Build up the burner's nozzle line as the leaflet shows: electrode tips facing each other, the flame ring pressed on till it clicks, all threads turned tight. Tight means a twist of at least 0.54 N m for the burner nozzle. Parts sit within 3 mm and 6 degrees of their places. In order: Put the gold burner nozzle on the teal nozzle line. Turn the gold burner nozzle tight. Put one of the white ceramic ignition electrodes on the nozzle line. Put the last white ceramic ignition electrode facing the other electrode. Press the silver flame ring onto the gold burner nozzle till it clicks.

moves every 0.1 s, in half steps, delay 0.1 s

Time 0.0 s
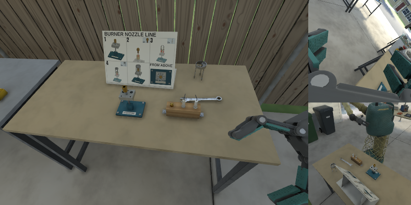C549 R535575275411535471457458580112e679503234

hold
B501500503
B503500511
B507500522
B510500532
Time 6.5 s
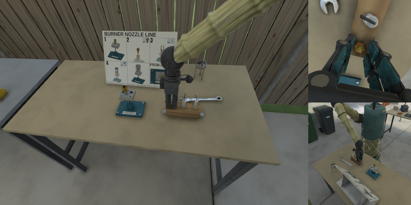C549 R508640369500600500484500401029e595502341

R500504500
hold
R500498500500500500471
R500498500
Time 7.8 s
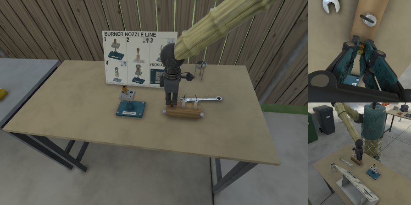C549 R508631369500600500485500401012e599498338

R461434506500434500500e521516513
R448450509501422498500e503530522
R437464511501416498500
R433472510500414500500
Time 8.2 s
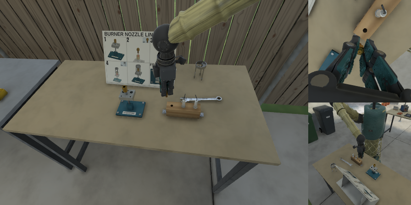C549 R499618371500600500534500406012e600503342

R432476512500414500500
R433478513500414500500e467544528
R433478510500416500500e467546528
R433478510500416503500
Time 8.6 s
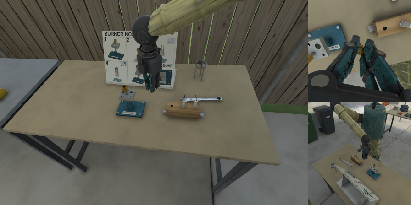C549 R484612374501600500585499447012e593513348

R433478510500414503500
R435476512502414501500
R433476513502418501500e449538512
R432476512500426500500e447536508
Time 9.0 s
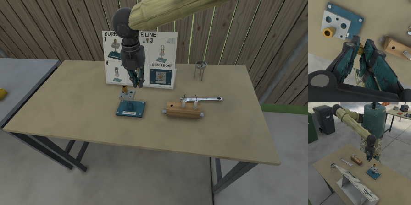C549 R468606376500600500598500518012e582521351

R435478512500440500500e446528503
R448482507502464501500e454516498
R465488504502486501500e468508496
R483492503
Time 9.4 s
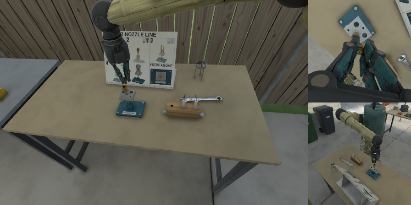C549 R457603378500600500589500546012e572525351

hold
hold
hold
R501510498
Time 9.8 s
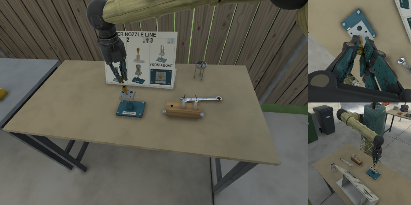C549 R455602378500600500589500546012e571525351

R501520496
R500526497
R500524497
R501522498
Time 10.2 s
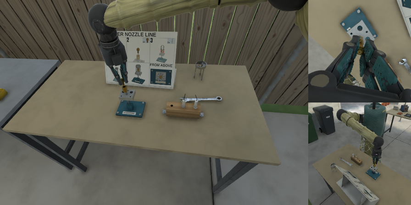C549 R455607378500600500589500546012e571526351

R500522500
R500520500
R500516500
R500508500
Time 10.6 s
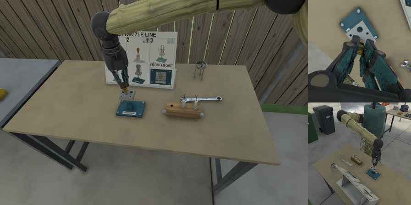C549 R455612378500600500589500546012e571528352

hold
hold
R500504500500544500500e498494496
R500504500500588500500
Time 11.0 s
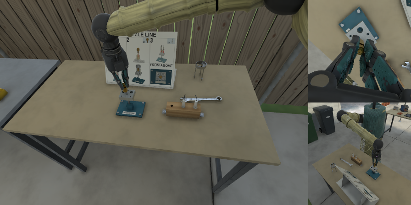C549 R455612378500600500594500534012e570528352

R501504498500604500500e487470483
R501504498500606500500
R501504498500604500500e485468479
R501504498498604499500
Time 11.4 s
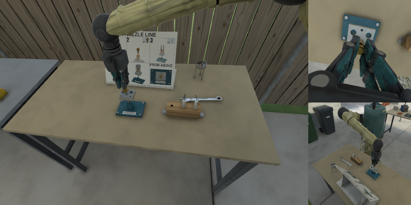C549 R455612378499600500590501457012e568520347

R501504498498604499500
R501504498500604497500e477464471
R501504498500606497500
R501504498498606499500e474466468
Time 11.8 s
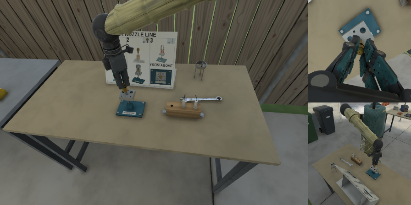C549 R455612378499600500522500402012e563512341

R501504498498604499500
R501504498500604497500e469468465
R501504498500604497500
R501504498500606497500
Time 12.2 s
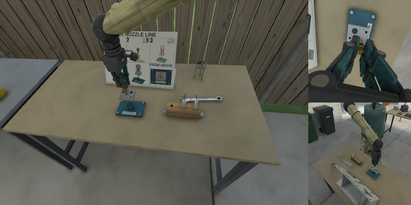C549 R455612378499600500454500411012e557505334

R501504498500606497500e462472457
R501504498498604499500
R501504498498604499500
R501504498500606497500
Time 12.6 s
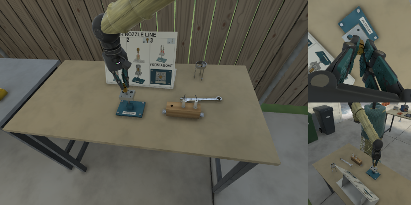C549 R455612378499600500402499481012e549499324

R501504498500606497500e454482451
R501504498500604497500
R501504498500604497500
R501506498500604497500e451490452
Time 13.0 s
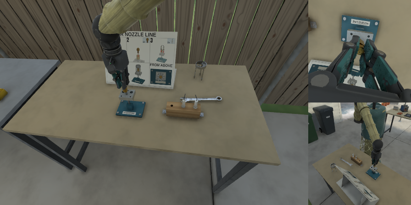C549 R455612378499600500418499557012e539495313

R501504498500598497500e471496472
R501504498500590497500e490500490
R503504500500564500500e500502503
R503504500500528500500
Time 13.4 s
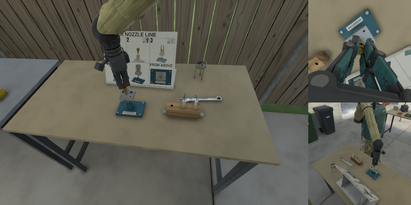C549 R455612378499600500461499592012e536494310

hold
hold
R501504498498500499516
hold
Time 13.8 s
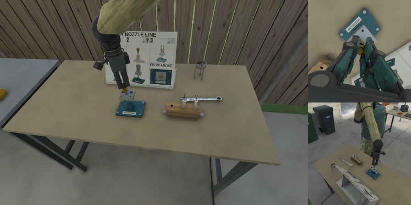C549 R455612378500600500462500592017e536494310

hold
hold
R500500500501490498500
R500500500500452500500
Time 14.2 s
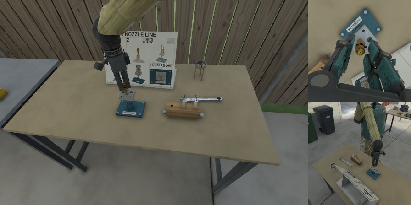C549 R455612378500600500454500589029e536495310

R500500500500416500500e542508544
R502498501500402500500
R500500500500400500500
R498500499500400500500e545518548
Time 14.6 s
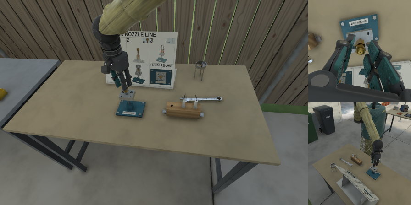C549 R456612378500600500410500543029e544497320

R498500499500398500500
R500500500499400502500
R501500498499400502500e540528544
R498498499500400500500
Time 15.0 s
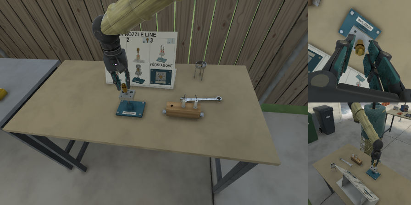C549 R456612378500600500406500467029e554502330

R500500500500398500500e534532542
R500500500500398500500
R500500500500400500500e530536537
R498500499500400500500
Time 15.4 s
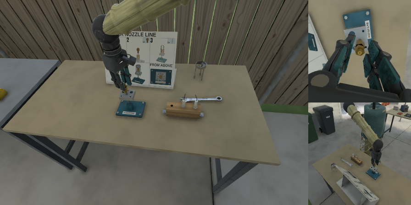C549 R456612378500600500457500410029e561510338

R500500500500400500500
R500500500500400500500e524536532
R500498500500398500500
R500500500500398500500e520536527
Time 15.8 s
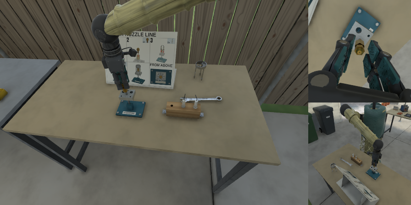C549 R456612378500600500533500406029e566517345

R498500499500400500500
R498500499500400500500e518534523
R500500497500400500500
R500500500500400500500e516534519
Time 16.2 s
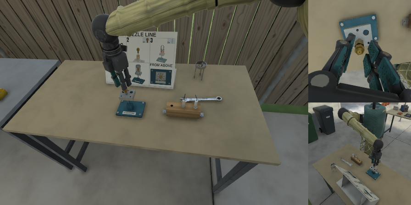C549 R455612378500600500590500455029e569525350

R500500500500398500500
R500500500500400500500e513532517
R500500500500400500500
R500500500500398500500e509530514
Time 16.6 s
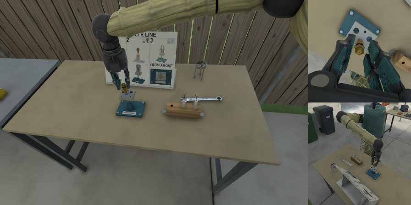C549 R456612378500600500595500531029e572532354

R498500499500404500500
R498500499500428500500
R501500498500454500500e505514506
R501500498500476500500
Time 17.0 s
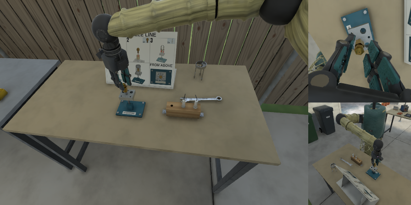C549 R456612378500600500563500577029e573536356

hold
hold
R498500499500502500471
hold
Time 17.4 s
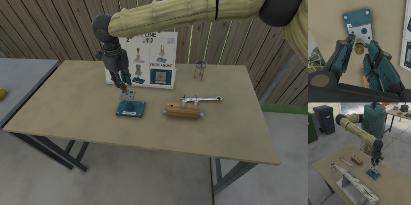C549 R456612378500600500561500579022e573536356

hold
hold
R500500500500510500500
R500500500500548500500e498490496
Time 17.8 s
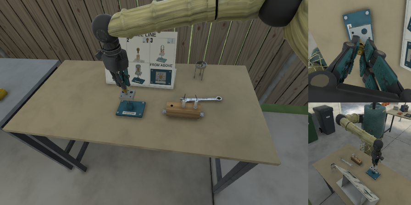C549 R455612378500600500564500577013e573536356

R500500500500586500500
R500500500500602500500e492470487
R500500500500604500500
R500500500500604500500e491472486
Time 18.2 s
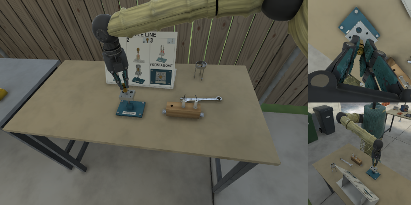C549 R455612378500600500600500505012e571530353

R500498500500604500500
R500498500500604500500e489468482
R500498500500604500500
R500498500500604500500e485466479
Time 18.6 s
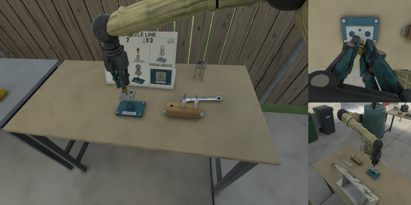C549 R455612378499600500580500439012e569523349

R500498500500604500500
R500498500498604499500e481466476
R500498500498604499500
R500498500500604500500e477464471
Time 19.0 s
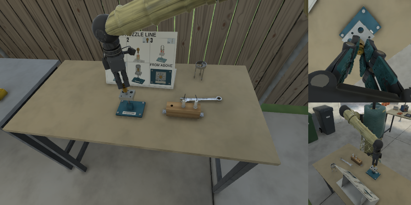C549 R455612378499600500512500401012e565516344

R500498500501604498500
R500498500501604498500e472464467
R500498500500604500500
R500498500498604499500
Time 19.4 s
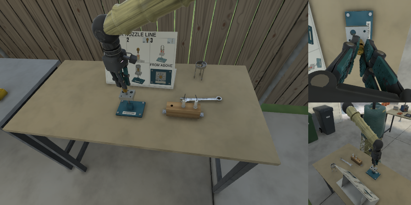C549 R455612378499600500436500423012e559508337

R500498500500604497500e465468460
R500498500501604498500
R500498500501604498500e463472456
R500498500501604498500
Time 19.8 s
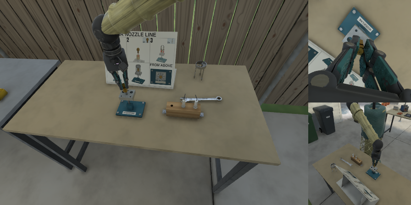C549 R455612378500600500400500503012e552501328

R500498500500604500500
R500500500501604498500e457478454
R500500500501604498500
R500500500500604500500
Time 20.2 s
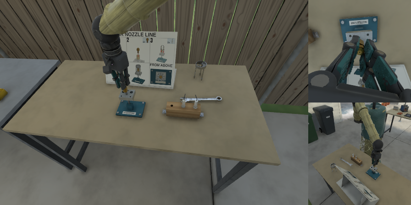C549 R455612378499600500426499567012e542496317

R500498500500594497500
R500498500500556497500
hold
hold
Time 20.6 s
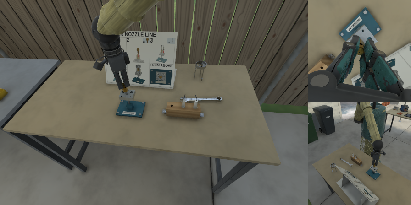C549 R455612378500600500462500593012e536495310

R500498500500500500516
hold
hold
hold
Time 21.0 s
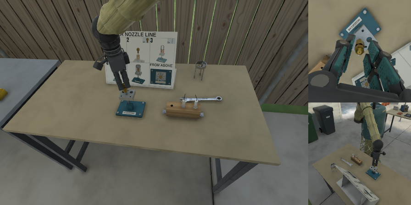C549 R455612378500600500462500593029e536495310

hold
R501500498500472500500e517502517
R501500498502430501500
R502500501502406501500
R500500500500400500500e545518550
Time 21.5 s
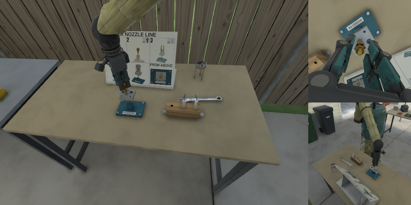C549 R455612378500600501433499574029e542496316

R498500499498398499500
R500500500500398500500
R500500500500400500500e540526547
R501500498500400500500
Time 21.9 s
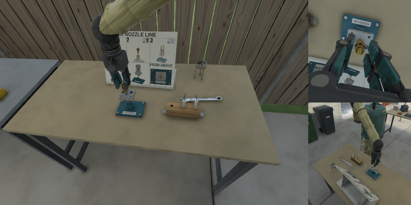C549 R455612378500600500400500495029e551501327

R500500500500400500500
R500500500500400500500e534532542
R498500499500400500500
R500502500500400500500
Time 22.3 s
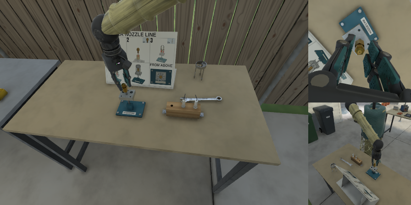C549 R455612378500600500426500433029e559507336

R500500500500400500500e528536536
R500500497500398500500
R500500500500400500500
R500500500500400500500e523536529
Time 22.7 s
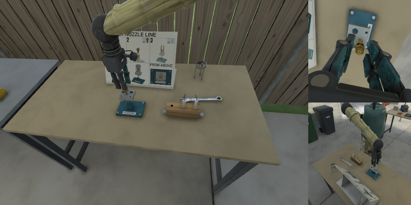C549 R455612378500600501504501400029e564515343

R500500497500398500500
R500500500500400500500
R500500500500400500500e517536525
R498500499500398500500
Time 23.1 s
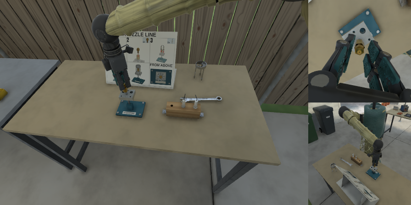C549 R456612378500600500566500425029e568523349

R500500500500398500500e515534521
R501500498500400500500
R500500500500400500500e510532517
R500500500501400498500
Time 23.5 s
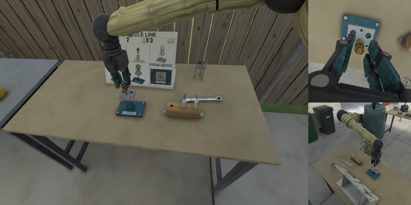C549 R456612378500600500600500493029e571530353

R500500500500400500500e509532514
R500500497500400500500
R500500500500414500500e506526512
R498500499500440500500
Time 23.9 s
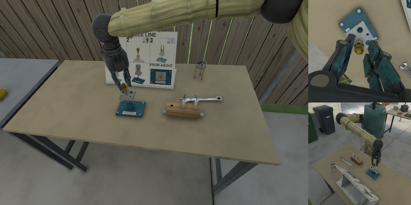C549 R456612378500600500577500564029e573536356

R498502499500466500500
hold
R500500500500498500500
R500500500500500500471
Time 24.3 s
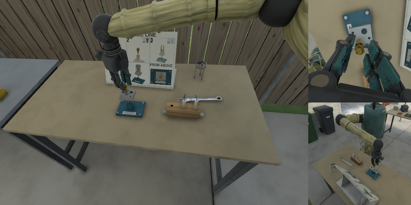C549 R455612378500600500561500579029e573537356

hold
hold
hold
hold
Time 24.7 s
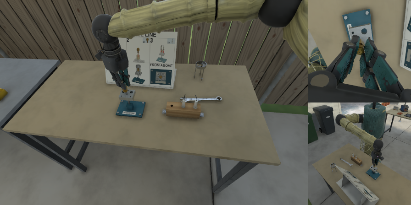C549 R455612378500600500561500579013e573537356

R500498500500528500500
R500498500500572500500e498484493
R500498500500598500500
R500498500500604500500e491470486
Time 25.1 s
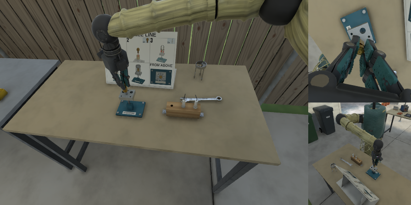C549 R455612378500600500590500544012e572533355

R500498500500604500500
R500498500500604500500e492470484
R500498500500604500500
R500498500500604500500e489468482
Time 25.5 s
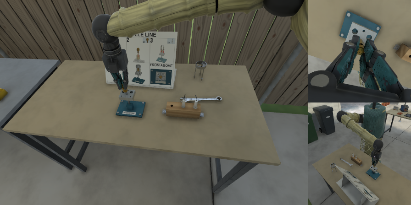C549 R455612378500600500597500475012e570527351

R500498500500604500500
R500498500500604500500e485466479
R500498500500604500500
R500498500500604500500e482464474
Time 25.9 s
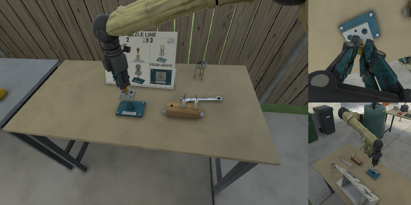C549 R455612378500600500549500413012e567519346

R500498500500604500500
R500498500500604500500e477464471
R500498500500604497500
R500498500498604499500e472466467
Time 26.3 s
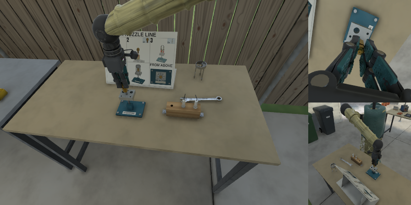C549 R455612378499600500472500404012e562511340

R500498500500604500500
R500498500501604498500e470466463
R500498500501604498500
R500498500500604500500
